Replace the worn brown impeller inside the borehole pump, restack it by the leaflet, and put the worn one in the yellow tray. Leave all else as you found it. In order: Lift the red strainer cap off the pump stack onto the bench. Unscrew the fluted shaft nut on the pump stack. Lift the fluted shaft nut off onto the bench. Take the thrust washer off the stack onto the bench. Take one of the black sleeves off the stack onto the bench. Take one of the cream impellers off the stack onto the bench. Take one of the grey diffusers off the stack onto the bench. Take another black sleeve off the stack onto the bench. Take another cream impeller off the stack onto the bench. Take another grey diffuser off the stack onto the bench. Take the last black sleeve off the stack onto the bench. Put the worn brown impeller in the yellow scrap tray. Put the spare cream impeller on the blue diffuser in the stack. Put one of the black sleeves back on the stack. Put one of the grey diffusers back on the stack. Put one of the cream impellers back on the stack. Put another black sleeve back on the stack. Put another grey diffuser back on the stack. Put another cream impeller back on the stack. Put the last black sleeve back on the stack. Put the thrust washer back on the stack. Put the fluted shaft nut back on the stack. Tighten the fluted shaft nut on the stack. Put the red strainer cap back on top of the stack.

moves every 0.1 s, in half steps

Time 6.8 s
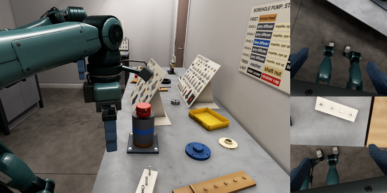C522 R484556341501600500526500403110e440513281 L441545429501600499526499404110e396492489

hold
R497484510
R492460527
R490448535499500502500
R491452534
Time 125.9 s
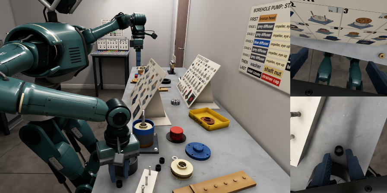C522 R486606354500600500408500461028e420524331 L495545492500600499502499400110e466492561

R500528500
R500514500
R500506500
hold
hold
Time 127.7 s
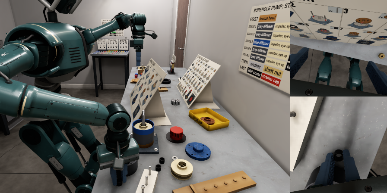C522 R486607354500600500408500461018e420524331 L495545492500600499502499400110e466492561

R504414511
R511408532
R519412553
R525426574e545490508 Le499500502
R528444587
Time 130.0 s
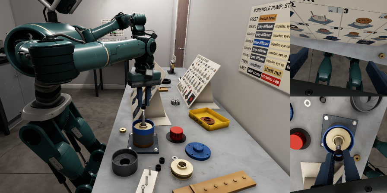C522 R503569406500600500408500461018e456517347 L495545492500600499502499400110e466491561

R500532500
R500546500
R500556500
R498556499
R500556500
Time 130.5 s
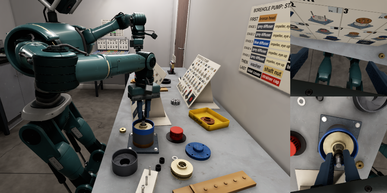C522 R503582406500600500408500461018e456521347 L495545492500600499502499400110e466491561

R498552499
R498536499
R498518499
hold
hold
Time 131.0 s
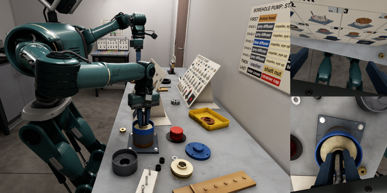C522 R503589406500600500408500461018e456525348 L495545492500600499502499400110e466491561

hold
R498500499500500500510
hold
R500500500
hold
R502486501
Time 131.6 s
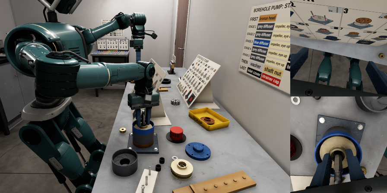C522 R503589406500600500408500461028e456525348 L495545492500600499502499400110e466491561

R500458500
R500434500500500500540
R500420500500500500540
R496418492500498500540e494464498
R490418477499494502540
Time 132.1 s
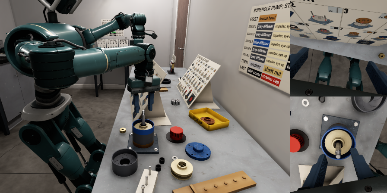C522 R503571405500600500408501460049e455518347 L495545492500600499502499400110e466492561

R481450457499486502540
R472502436500480500540
R468542425500478500500
R466558424502478501500
R468560428500478500500
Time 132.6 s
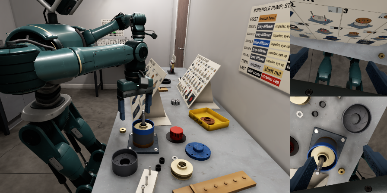C522 R495572389500600500417500445094e440520337 L495545492500600499502499400110e466492561

R468562428500478500500
R472564439500482500500e444506481
R478572451500486500500
R483572466500490500500
R493558484
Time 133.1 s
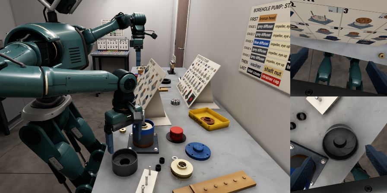C522 R488591374500600501427501432098e426523333 L495545492500600499502499400110e466492561

R498536493499498502500
hold
R502502501
hold
hold
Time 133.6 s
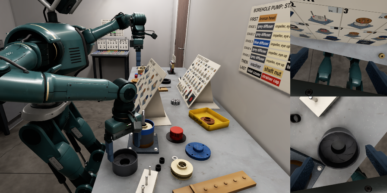C522 R488596373500600500427500431098e427524333 L495545492500600499502499400110e466492561

R499526502
R499548502
R500542500
R500518500
hold
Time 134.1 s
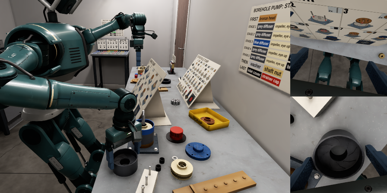C522 R488604373499600500427500431098e429525333 L495545492500600499502499400110e466492561

R500500500
R500500500501500498486
hold
hold
hold
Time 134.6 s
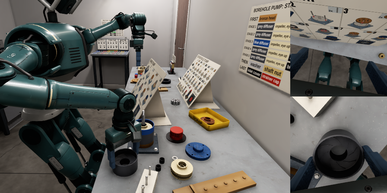C522 R488604373500600501427501431087e428525333 L495545492500600499502499400110e466492561

R500500500499500502496
hold
hold
R500490500
R500472500
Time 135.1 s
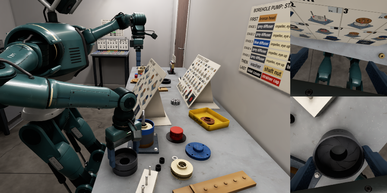C522 R488602373499600500427500431087e429525333 L495545492500600499502499400110e466492561

R502440504
R504412508500502500500
R509398520500508500500
R515402535500512500500
R526410554500516500500e549478516 Le501500498
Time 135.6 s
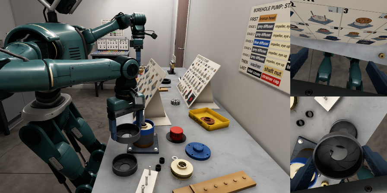C522 R490578379500600500423500437087e429522333 L495545492500600499502499400110e466492561

R532420569500520500500
R536430580500522500500
R538444584500524500500
R538462584500526500500
R536480580500524500500
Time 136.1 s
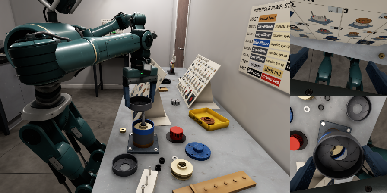C522 R500562401500600500410500456087e450516343 L495545492500600499502499400110e466492561

R523512554500516500500
R511536524501508498500
R503530505
R500510500
hold
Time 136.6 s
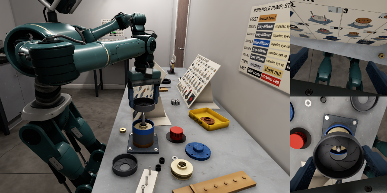C522 R503567406500600500408500461087e456517348 L495545492500600499502499400110e466492561

hold
R498508499
R501516498
R500528500e500504500
R500538500e500506500
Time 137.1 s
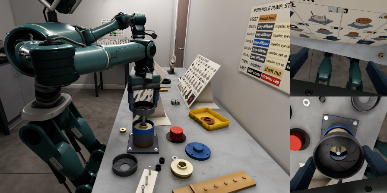C522 R503572406500600500408500461087e456518347 L495545492500600499502499400110e466492561

R500544500
R500548500
R500546500
R500542500
R500530500
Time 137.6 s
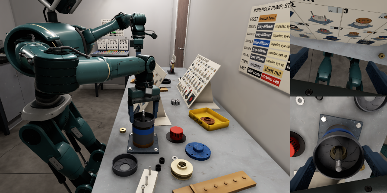C522 R503584406500600500408500461087e456522348 L495545492500600499502499400110e466492561

R500516500
R500510500
R500510500
hold
hold
R498504499499500502512
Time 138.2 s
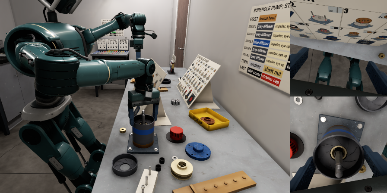C522 R503586406500600500408501461087e456524348 L495545492500600499502499400110e466492561

hold
hold
hold
R500494500
R500476500
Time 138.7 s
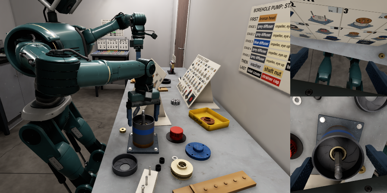C522 R503586406500600500408500461099e457524348 L495545492500600499502499400110e466492561

R500452500
R502436501
R503430497
R517440483
R534460463500500500460
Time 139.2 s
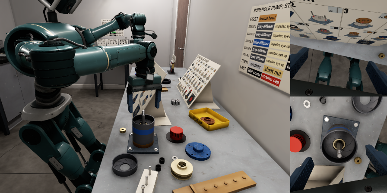C522 R504570405500600500408500461099e456518347 L495545492500600499502499400110e466492561

R547496448500500500460
R554528439500500500460e497504497
R557542435500500500460
R557542435498500499465
R557544435
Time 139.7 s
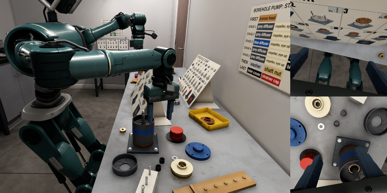C522 R519576388500600500408500461059e456520347 L495545492500600499502499400110e466491561

R557544435
R556544437
R554546439
R544558451
R533566465
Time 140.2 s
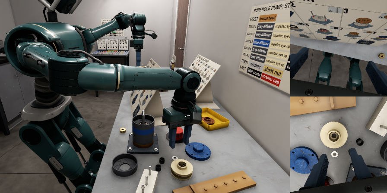C522 R533589372499600500408499461042e461525352 L495545492500600499502499400110e466491561

R519560479
R508544491
R503524497
hold
hold
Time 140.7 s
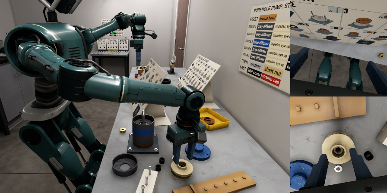C522 R536599369500600500408500461042e464530355 L495545492500600499502499400110e466491561

hold
R502518501
R500536503
R499532502
R500516500
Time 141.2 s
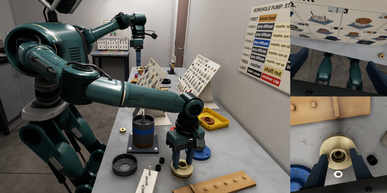C522 R536605369500600500408500461042e464532356 L495545492500600499502499400110e466492561

hold
hold
R500500500500500500486
hold
hold
hold
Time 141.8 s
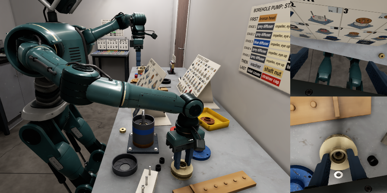C522 R536605369500600500408500460031e464532356 L495545492500600499502499400110e466491561

hold
R500500500500500500495
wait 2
R500488500
R499472502
R495442506
R489420514
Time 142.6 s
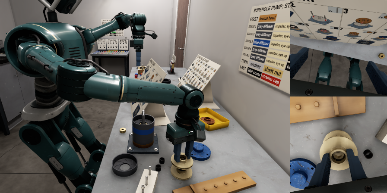C522 R535596370500600499408500460031e463529355 L495545492500600499502499400110e466491561

R475412528
R459418544502500501500e477460474
R449428557
R443438565
R442444566
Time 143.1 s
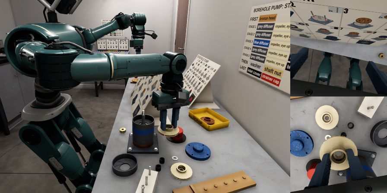C522 R523576384500600500408500460031e457520348 L495545492500600499502499400110e466492561

R442444566
R441444568502498501500
R439448569
R441462568
R443482565
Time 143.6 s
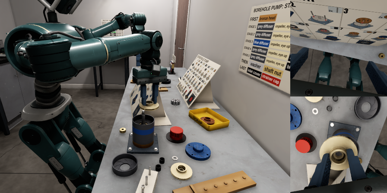C522 R506563402501600500409501460031e455516347 L495545492500600499502499400110e466492561

R463512542
R485534519
R496528505
R499510502
hold
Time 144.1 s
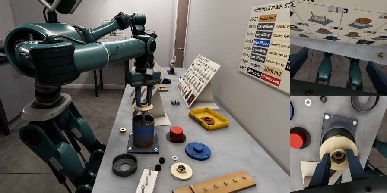C522 R503568407500600500409500460031e456517348 L495545492500600499502499400110e466492561

R500500500
R501502498
R501506498500502500500
R500514500500504500500
R500524500
R500532500e500504500
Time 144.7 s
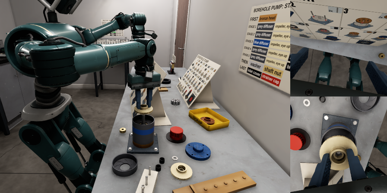C522 R503571407500600500408500461031e456518348 L495545492500600499502499400110e466492561

R500534500
R502530501
R500520500
hold
hold
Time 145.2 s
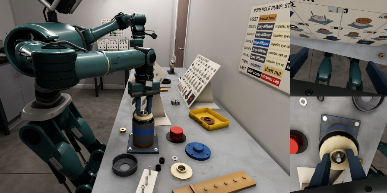C522 R503577407500600500408500461031e456520347 L495545492500600499502499400110e466492561

hold
R500524500
R500548500
R500544500
R500520500
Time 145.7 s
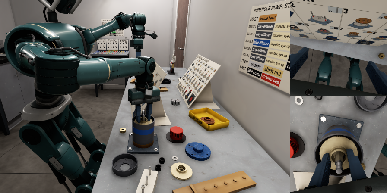C522 R503585407500600500408500461031e456523348 L495545492500600499502499400110e466492561

R500506500
hold
hold
R500502500500502500510
hold
hold
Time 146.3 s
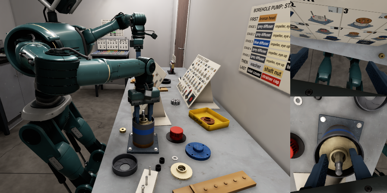C522 R503585407500600500408500462041e456523348 L495545492500600499502499400110e466492561

hold
R500488500
R500468500
R502448501
R500438500
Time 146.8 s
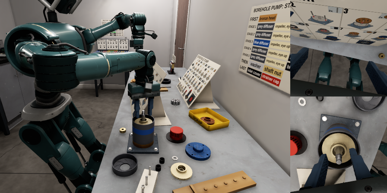C522 R503577407500600501408500462041e456521348 L495545492500600499502499400110e466492561

R503430493500504500500
R508428481499510502500
R516452464500520500487
R520504449500528500500
R523540439500534500500e477510481
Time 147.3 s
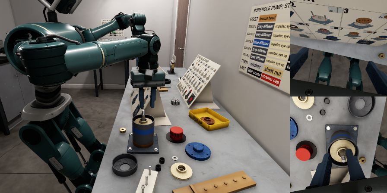C522 R507568397500600500402500478028e453517345 L495545492500600499502499400110e466492561

R523558439500534500500e481512485 Le501502498
R524562438498534499500
R523562439498534499500
R523562439500534500500
R523566439500536500500
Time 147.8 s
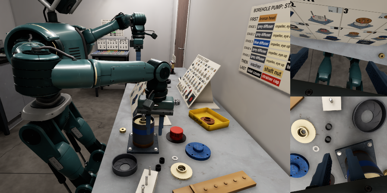C522 R513585380500600501401500512028e449522342 L495545492500600499502499400110e466492561

R521570445498532499500
R518578453498526499500
R511572470500516500500
R507560485500508500500
R502540494
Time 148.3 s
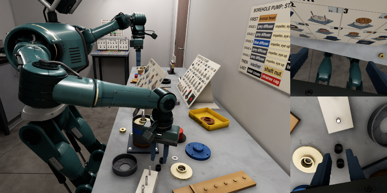C522 R517603371499600500404499529028e450528343 L495545492500600499502499400110e466492561

R500516500
hold
hold
hold
hold
R500516500
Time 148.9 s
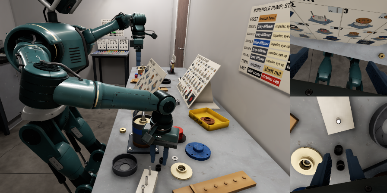C522 R517604371500600500404500529028e450529343 L495545492500600499502499400110e466492561

R500532500
R500528500
R500514500
R500506500
hold
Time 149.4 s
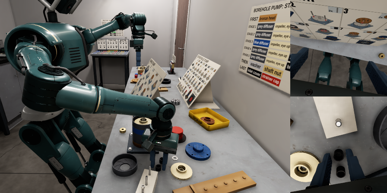C522 R517610371500600500404500529028e451531344 L495545492500600499502499400110e466492561

hold
R500498500500500500487
hold
R500500500
hold
hold
R500500500500500500495
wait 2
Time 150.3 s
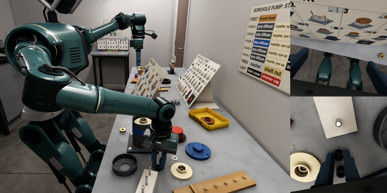C522 R517610371500600500404500529018e451531344 L495545492500600499502499400110e466492561

R500488500
R500472500
R498442506500498500500
R496414512500494500500e490464490
R491400524500486500500
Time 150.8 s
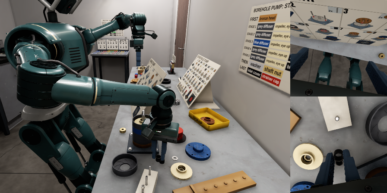C522 R516597373500600500404500527018e449526342 L495545492500600499502499400110e466492561

R484402539499478502500
R480410551499470502500
R478422559502466501500
R476432565502464501500
R474440564502464501500
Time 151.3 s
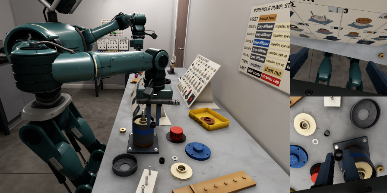C522 R511574387500600500400500499018e450519343 L495545492500600499502499400110e466492561

R476444562500464500500
R476446565500462500500
R476462562502464501500
R478482559502468501500e520486516
R483514540500478500500
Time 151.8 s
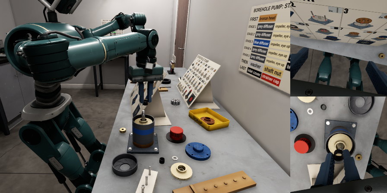C522 R504562404500600500406500465018e455515347 L495545492500600499502499400110e466492561

R492536519500488500500
R498530506
R500512500
hold
hold
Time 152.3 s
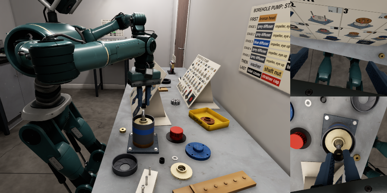C522 R503568406500600500408500460018e456517348 L495545492500600499502499400110e466492561

R501506498
R500516500
R500534500
R500550500
R500556500
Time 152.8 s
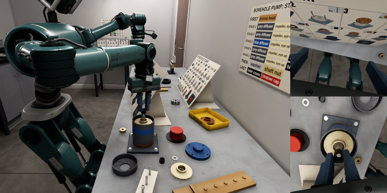C522 R503575406500600500408500461018e456519347 L495545492500600499502499400110e466492561

R500554500
R500538500
R500518500
hold
hold
